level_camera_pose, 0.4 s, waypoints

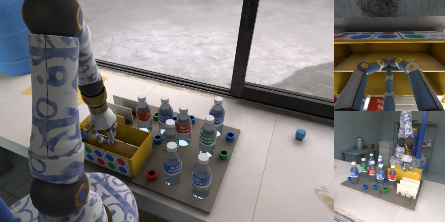R -228 665 659, 4 100 4, -56 -2 83, 5, tips 0 -11 146, 8 3 146, -11 6 147. Base. Camera 748, -2 63 78, 100 3 0
R443666415504600504444498583005t500500500i500500500m500500500 B500500500

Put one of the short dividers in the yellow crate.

R442655418504600504444498583029t500489501i511508500m490506499
